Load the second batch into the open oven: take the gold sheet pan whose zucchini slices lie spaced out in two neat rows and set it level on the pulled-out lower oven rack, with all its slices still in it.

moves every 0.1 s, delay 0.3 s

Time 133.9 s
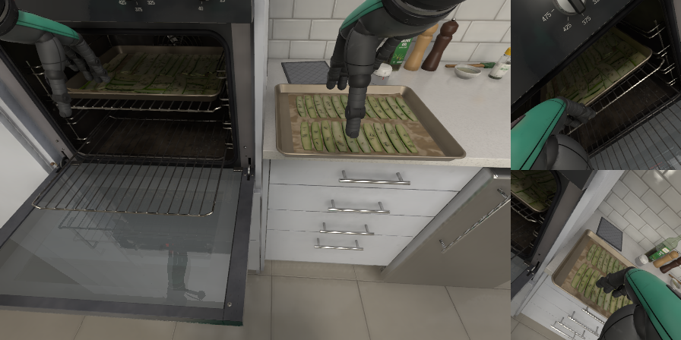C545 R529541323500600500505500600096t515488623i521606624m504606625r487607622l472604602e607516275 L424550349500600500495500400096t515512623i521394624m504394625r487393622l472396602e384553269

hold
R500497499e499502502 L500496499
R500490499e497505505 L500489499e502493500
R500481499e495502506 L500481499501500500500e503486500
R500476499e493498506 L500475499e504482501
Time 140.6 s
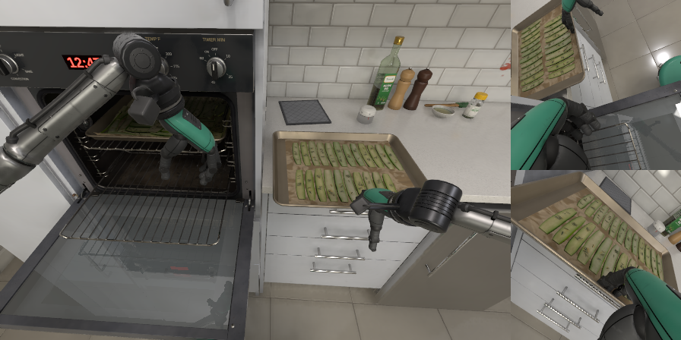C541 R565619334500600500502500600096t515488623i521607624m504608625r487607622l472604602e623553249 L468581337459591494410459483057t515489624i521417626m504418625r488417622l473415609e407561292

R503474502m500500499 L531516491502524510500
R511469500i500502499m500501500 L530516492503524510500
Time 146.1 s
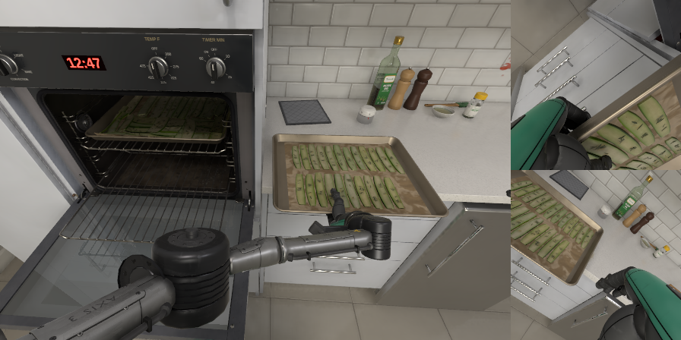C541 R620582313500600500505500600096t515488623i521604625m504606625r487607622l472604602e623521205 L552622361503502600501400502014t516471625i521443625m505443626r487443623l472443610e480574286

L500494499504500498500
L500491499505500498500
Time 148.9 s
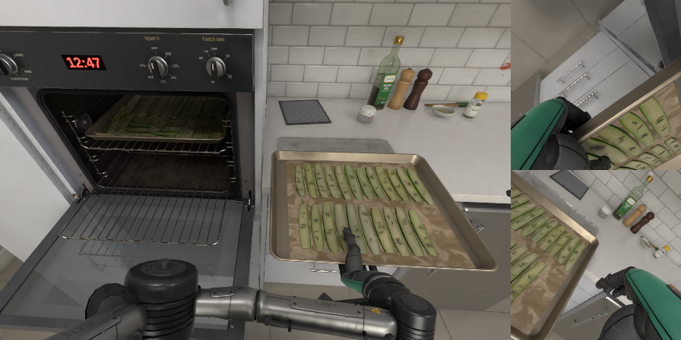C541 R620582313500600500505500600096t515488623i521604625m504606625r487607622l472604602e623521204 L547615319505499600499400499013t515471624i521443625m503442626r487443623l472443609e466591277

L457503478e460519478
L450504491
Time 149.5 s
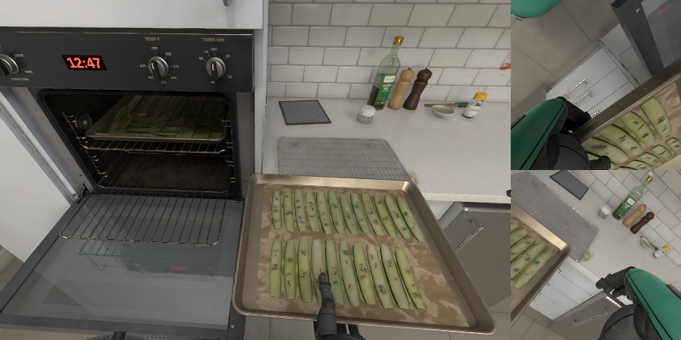C541 R620582313500600500505500600096t515488623i521604625m504606625r487607622l472604602e623521205 L526617300506500600499400500013t515471624i521443625m503442626r487442623l472443609e443603263

L448504503
L448504504
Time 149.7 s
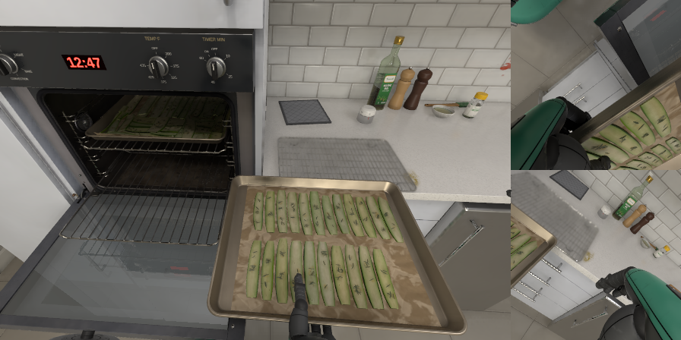C541 R620582313500600500505500600096t515488623i521604625m504606625r487607622l472604602e623521204 L515619301505500600499400500013t515471624i521443625m503442626r487442623l472443609e432601263

L449505504
L449505504
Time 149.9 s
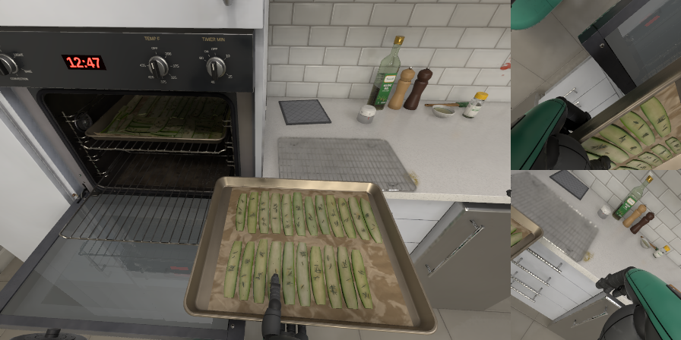C541 R620582313500600500505500600096t515488623i521604625m504606625r487607622l472604602e623521205 L504620301505499600499400499013t515471624i521443625m503442626r487442623l472443609e420598262

L449504503
L449504503
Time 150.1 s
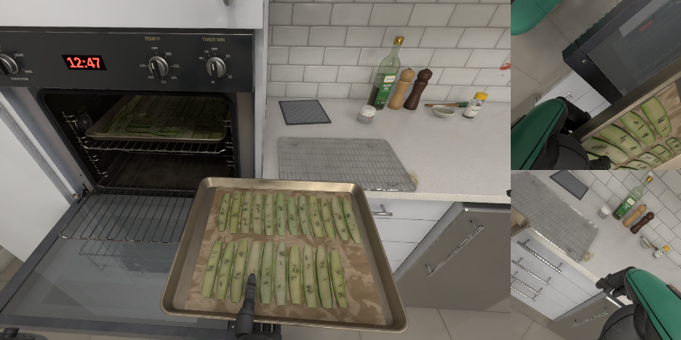C541 R620582313500600500505500600096t515488623i521604625m504606625r487607622l472604602e623521205 L492622302505499600499400499013t515471624i521443625m503442626r487442623l472443609e409593261

L449504503
L449505504
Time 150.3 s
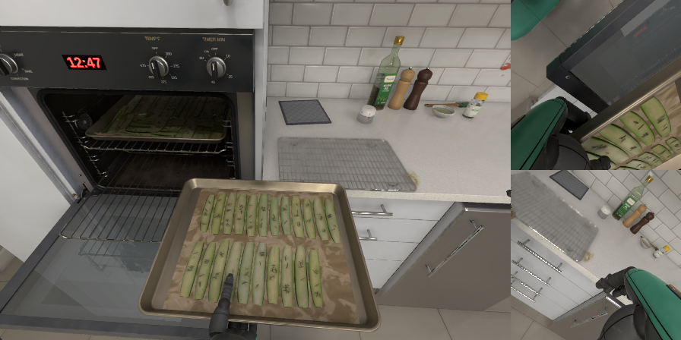C541 R620582313500600500505500600096t515488623i521604625m504606625r487607622l472604602e623521204 L481623303505499600499400499013t515471624i521443625m503442626r487442623l472443609e398586259

L449505504
L449505503504499497500
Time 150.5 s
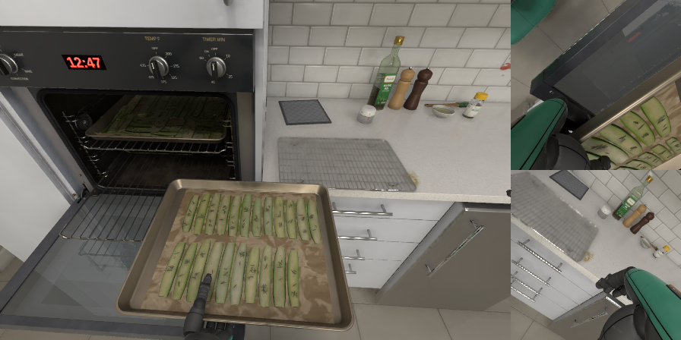C541 R620581313500600500505500600096t515488623i521604625m504606625r487607622l472604602e623521205 L470625303505499600499400499013t515471624i521443625m503442626r487442623l472443609e389578255

L449504503505499497500
L449504503
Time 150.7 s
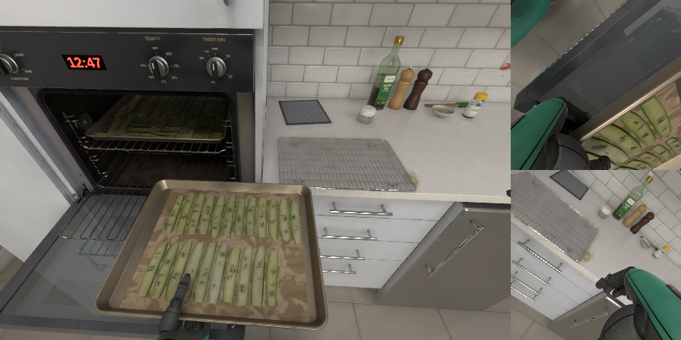C541 R620581313500600500505500600096t515488623i521604625m504606625r487607622l472604602e623521205 L459626304505499600499400499013t515471624i521443625m503442626r487442623l472443609e382569252

L449505503
L449505504
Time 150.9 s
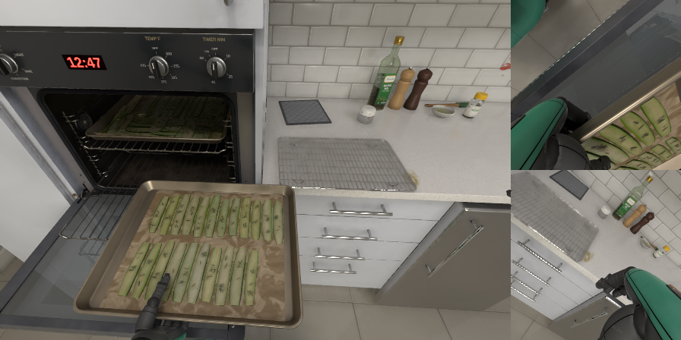C541 R620581313500600500505500600096t515488623i521604625m504606625r487607622l472604602e623521205 L448628305505499600498400499013t515471624i521443625m503443626r487442623l472443609e377559248

L450504504
L453503504
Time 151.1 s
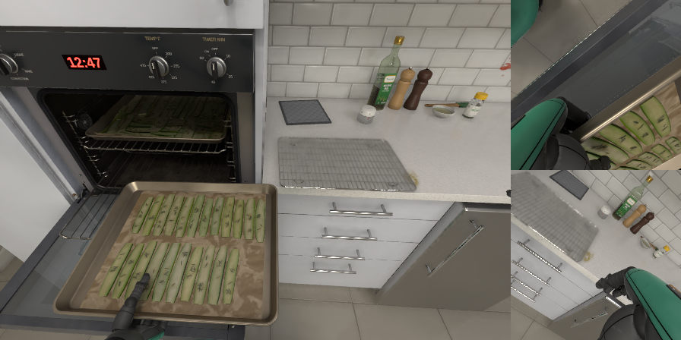C541 R620581313500600500505500600096t515488623i521604625m504606625r487607622l472604602e623521205 L434630306505498600498400498013t515471624i521443625m503443626r487442623l472443609e374551244

L458503503
L464502502
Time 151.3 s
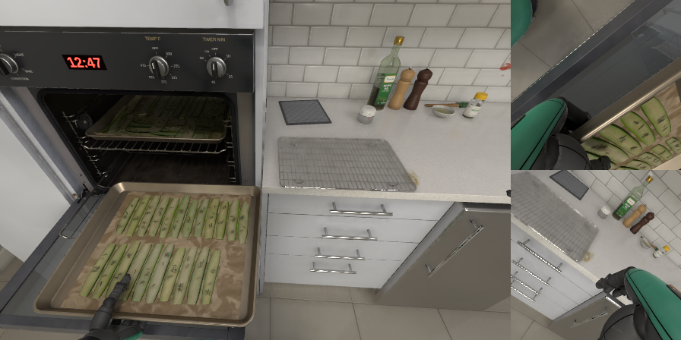C541 R620581313500600500505500600096t515488623i521604625m504606625r487607622l472604602e623521205 L426631306505498600498400498013t515471624i521443625m503442626r487442623l472443609e372544242

L471501502
L479500502
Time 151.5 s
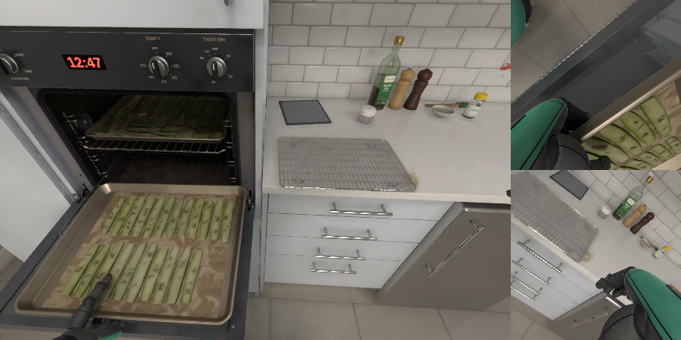C541 R620581313500600500505500600096t515488623i521604625m504606625r487607622l472604602e624521205 L416632307505498600498400498013t515471624i521443625m503442626r487442623l472443609e372539240

L486500502
L492499501
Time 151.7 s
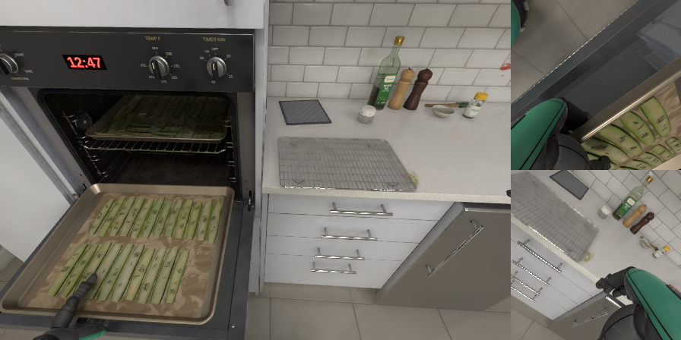C541 R620581313500600500505500600096t515488623i521604625m504606625r487607622l472604602e624521205 L409633307505498600498400498013t515471624i521443625m503442626r487442623l472443609e372537239

hold
L500497500
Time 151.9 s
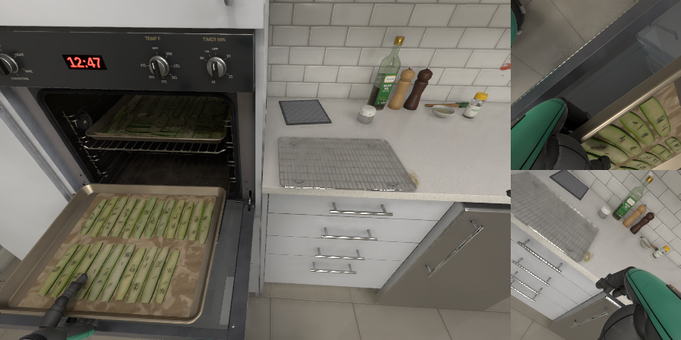C541 R620581313500600500505500600096t515488623i521604625m504606625r487607622l472604602e624521205 L405634308505498600498400498013t515471624i521443625m503442626r487442623l472443609e372536239

hold
hold
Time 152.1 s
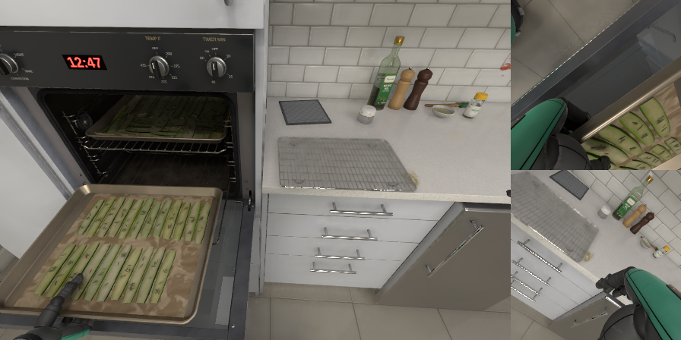C541 R620581313500600500505500600096t515488623i521604625m504606625r487607622l472604602e624521205 L403634308505498600498400498013t515471624i521443625m503442626r487442623l472443609e372535239

hold
hold
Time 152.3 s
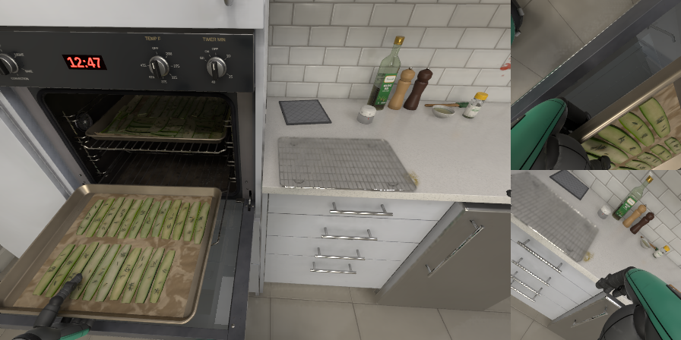C541 R620581313500600500505500600096t515488623i521604625m504606625r487607622l472604602e624521205 L403634308505498600498400498013t515471624i521443625m503442626r487442623l472443609e372535239

L502496501
hold
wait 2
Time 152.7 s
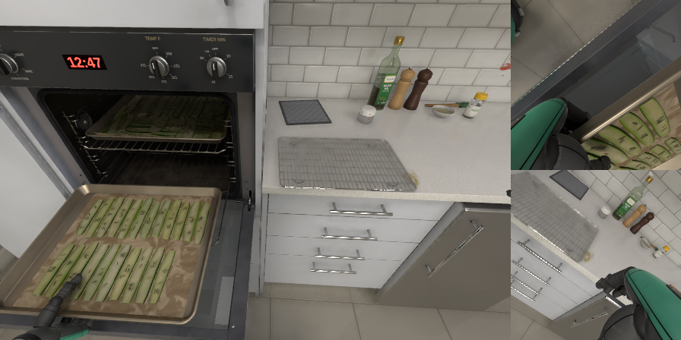C541 R620581313500600500505500600096t515488623i521604625m504606625r487607622l472604602e624521205 L403634308505498600498400498013t515471624i521443625m503442626r487442623l472443609e372535239

L501498504
L501500508
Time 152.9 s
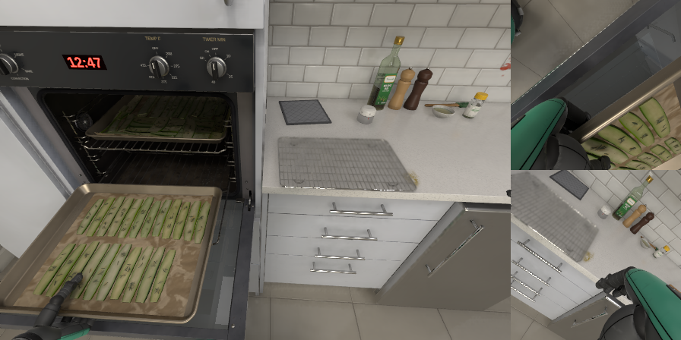C541 R620581313500600500505500600096t515488623i521604625m504606625r487607622l472604602e624521205 L403634308505498600498400498013t515471624i521443625m503442626r487442623l472443609e372535239

L502502514503500499500
L503503518
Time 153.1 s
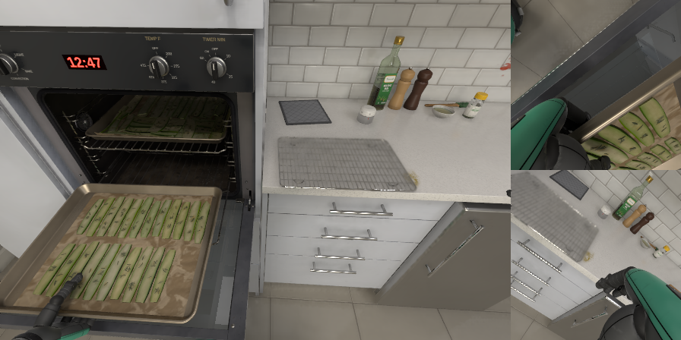C541 R620581313500600500505500600096t515488623i521604625m504606625r487607622l472604602e624521205 L403634308505498600498400498013t515471624i521443625m503442626r487442623l472443609e372535239

L503503523503500499500
L504504526502500499500
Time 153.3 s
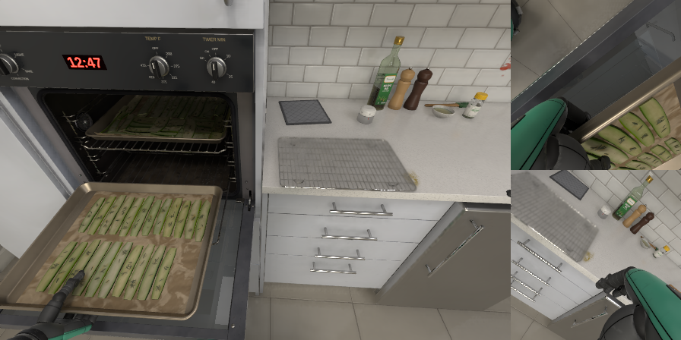C541 R620581313500600500505500600096t515488623i521604625m504606625r487607622l472604602e624521205 L403635311505498600498400498013t515471624i521443625m503442626r487442623l472443609e372537239

L503503527
L503501525
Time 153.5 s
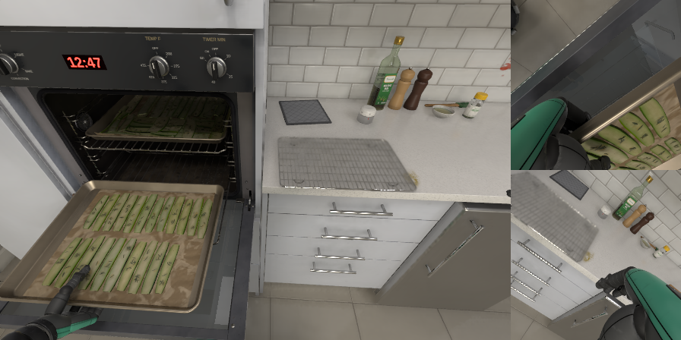C541 R620581313500600500505500600096t515488623i521604625m504606625r487607622l472604602e624521205 L404636316505499600499400499013t515471624i521443625m503442626r487442623l472443609e372540241

L503499524
L503499523
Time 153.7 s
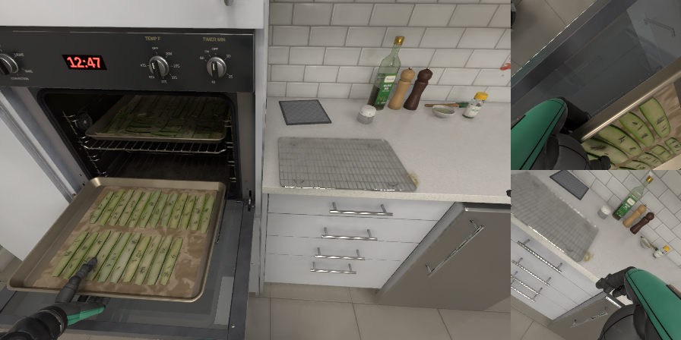C541 R620581313500600500505500600096t515488623i521604625m504606625r487607622l472604602e624521204 L404638322505500600500400500013t515471624i521443625m503442626r487442623l472443609e372542242

L502500523
L502501521
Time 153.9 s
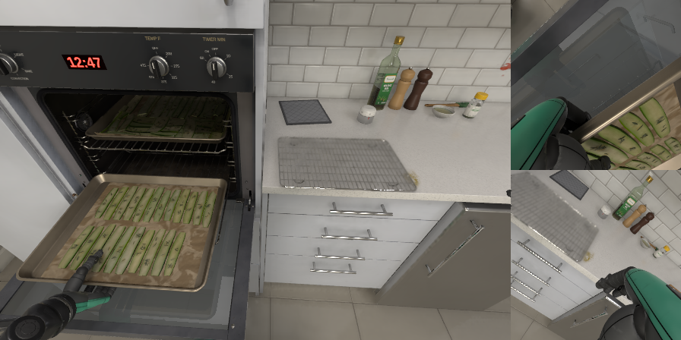C541 R620581313500600500505500600096t515488623i521604625m504606625r487607622l472604602e624521204 L405638327505500600500400500013t515471624i521443625m503442626r487442623l472443609e373545244

L502503513
L502505507
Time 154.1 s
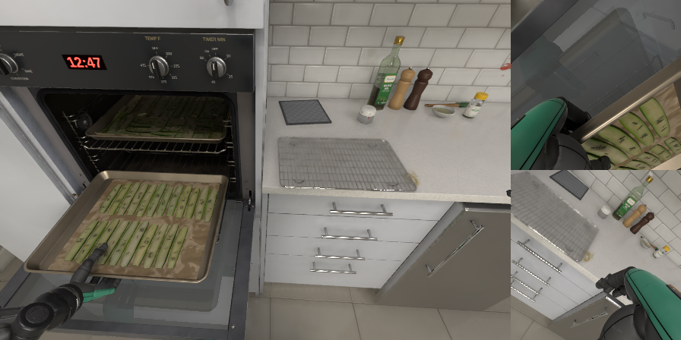C541 R620581313500600500505500600096t515488623i521604625m504606625r487607622l472604602e624521205 L405639332505500600500400500013t515471624i521443625m503443626r487442623l472443609e373547245

L501505502
L501504500
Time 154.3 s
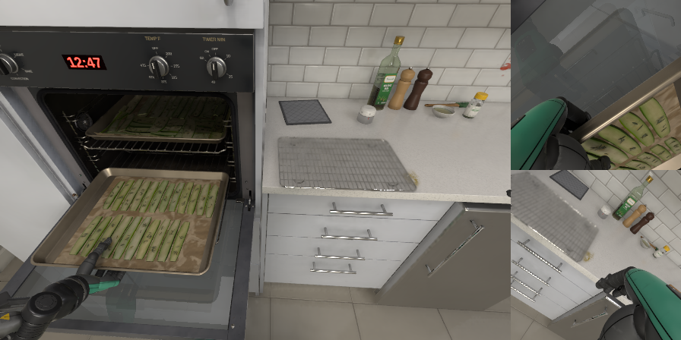C541 R620581313500600500505500600096t515488623i521604625m504606625r487607622l472604602e624521204 L405640335505500600500400500013t515471624i521443625m503442626r487442623l472443609e374549247

hold
hold
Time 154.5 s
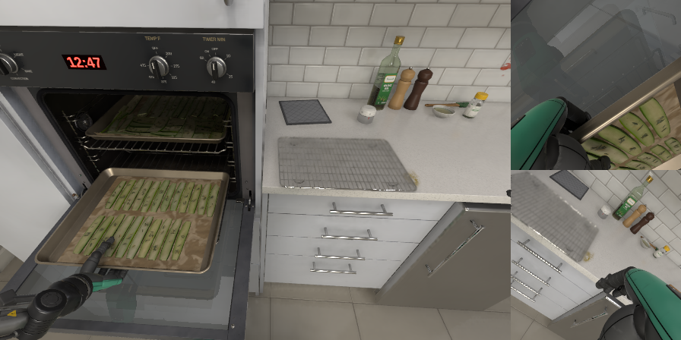C541 R620581313500600500505500600096t515488623i521604625m504606625r487607622l472604602e624521204 L405642336505500600500400500013t515471624i521443625m503442626r487442623l472443609e375551247

L501498500
hold
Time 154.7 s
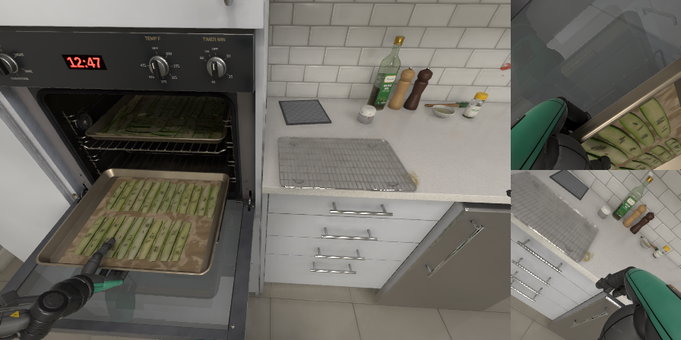C541 R620581313500600500505500600096t515488623i521604625m504606625r487607622l472604602e623521205 L405643336505500600500400500013t515471624i521443625m503443626r487443623l472443609e375551248

Lt498509500i500495500m500494500r500492500l499492500
Lt496524500i499492500m500491499r500490500l499485501
L501499500503500499500t496529499i499492500m500491499r501491499l499484501
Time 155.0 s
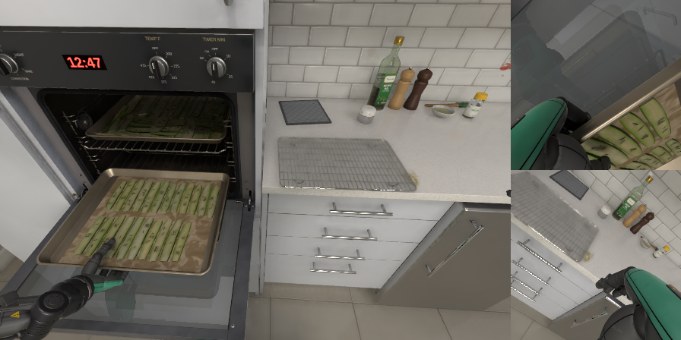C541 R620581313500600500505500600096t515488623i521604625m504606625r487607622l472604602e623521205 L405643336505500600500400500013t515471624i521443625m503443626r487443623l472443609e375551248

Li499492499m500490499r500493500l501483500
L500503499497500502500i500494500m500496500r500498500l501489499
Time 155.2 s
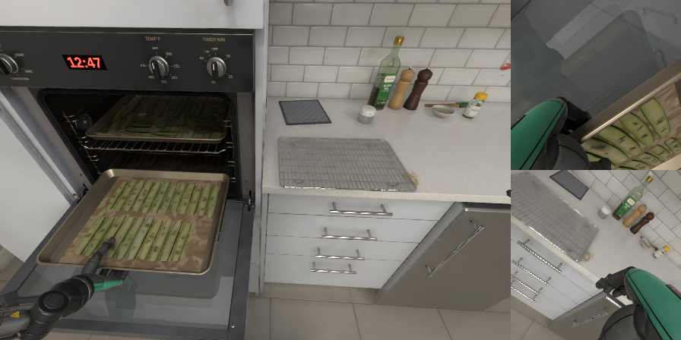C541 R620581313500600500505500600096t515488623i521604625m504606625r487607622l472604602e623521205 L405642336505499600499400499028t514481624i521438625m503438626r487437623l471435610e375551248

L500502499t500501500i501498501m500500501l501495499
Lt500497501i501501501m501503501r500502499
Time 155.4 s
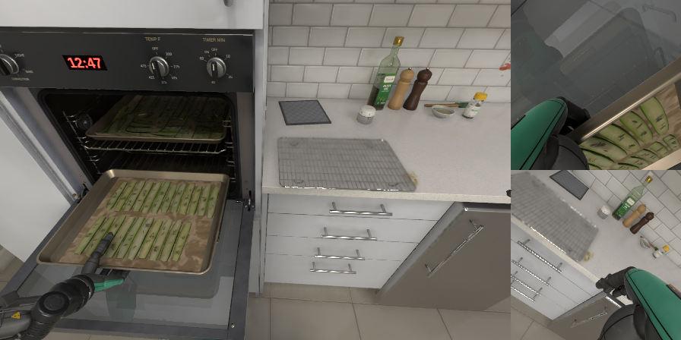C541 R620582313500600500505500600096t515488623i521604625m504606625r487607622l472604602e623521205 L405642336504497600499400497051t511499624i520434625m503432625r487432623l471424610e375552248

Lt500496500m501504501l500501500
Lt500497500m501502500
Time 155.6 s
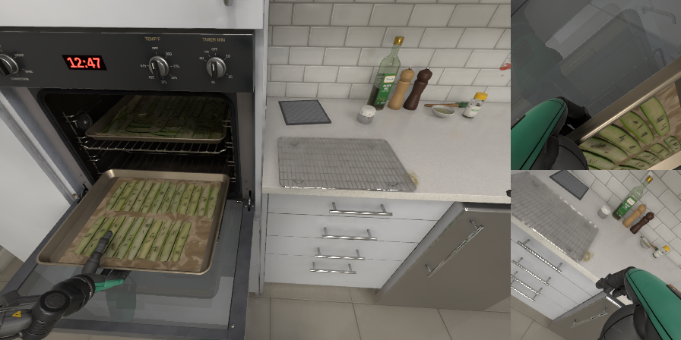C541 R620582313500600500505500600096t515488623i521604625m504606625r487607622l472604602e623521205 L405643336504500600501400500055t511501623i520430625m503432625r487431623l472419610e375552248

Lt500498500m500499500
hold
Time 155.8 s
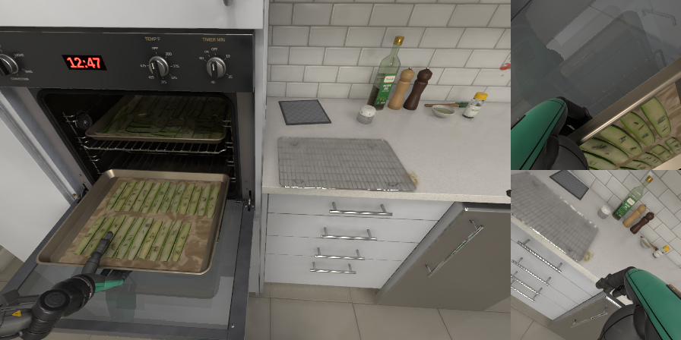C541 R620581313500600500505500600096t515488623i521604625m504606625r487607622l472604602e623521205 L405643336504500600501400500051t511499624i521432625m504434626r487433622l472419610e375552248

Lr500499500
hold
Lm500500499
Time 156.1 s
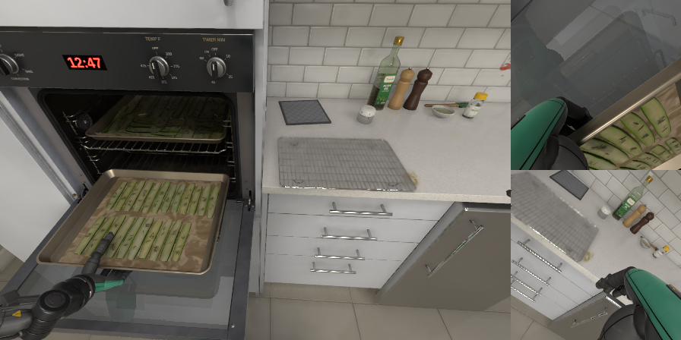C541 R620581313500600500505500600096t515488623i521604625m504606625r487607622l472604602e623521205 L405643336504500600501400500050t511497624i521432625m504433626r487433622l472420610e375552248

hold
L499500500
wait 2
Lm500499501
hold
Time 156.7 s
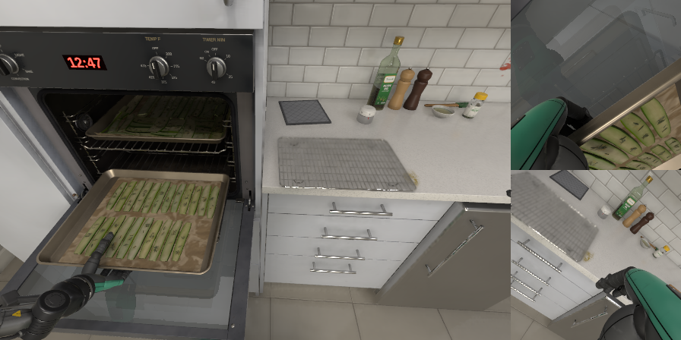C541 R620581313500600500505500600096t515488623i521604625m504606625r487607622l472604602e623521205 L405643336504500600501400500050t511497624i521432625m504432626r487432622l472420610e375552248

Lm499498501
L500500498499500500500
L502499494498500500500
L504498488495500500500m500500499
L505497481493501500500m501501499
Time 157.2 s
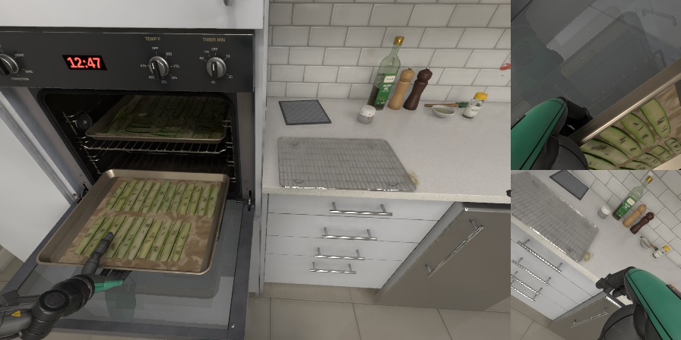C541 R620581313500600500505500600096t515488623i521604625m504606625r487607622l472604602e623521205 L405643336504501600501400501050t511497624i521432625m503432626r487432622l472420610e375551248

L506496476490501500500
L508496471488501500500
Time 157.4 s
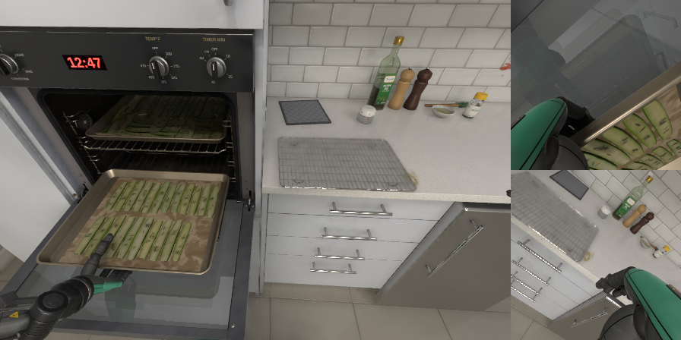C541 R620581313500600500505500600096t515488623i521604625m504606625r487607622l472604602e623521205 L406643333504504600501400504050t511497624i521432625m503431626r487432622l472420610e374550247

L509494472486501501500
L510491477485501501500
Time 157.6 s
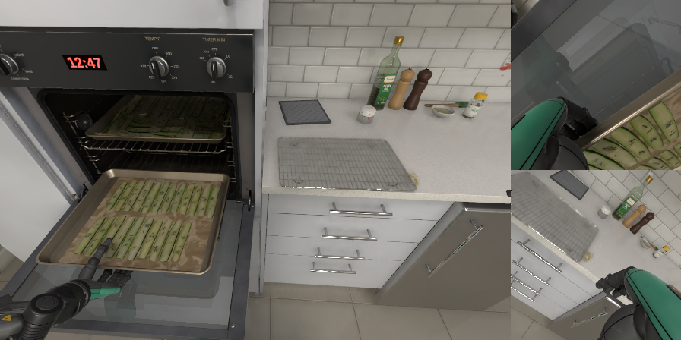C541 R620581313500600500505500600096t515488623i521604625m504606625r487607622l472604602e623521205 L407642328505511599501401511050t511497624i521432625m504432625r487432622l472420610e373546245

L510487484484500501500
L510484489483500501500
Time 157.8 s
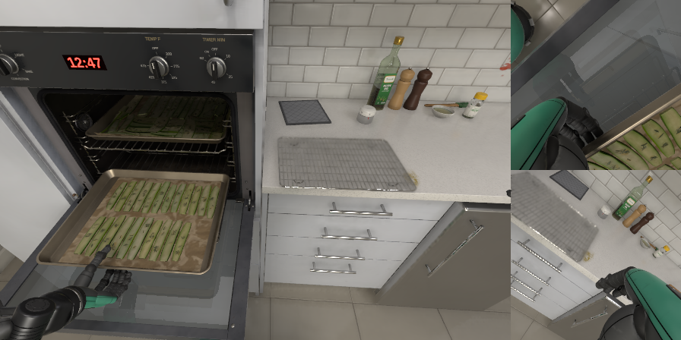C541 R620581313500600500505500600096t515488623i521604625m504606625r487607622l472604602e623521205 L409642322506521598502402521050t511497624i521432625m504432625r487432622l472420610e372542243

L510484494484501501500
L509486497486501501500
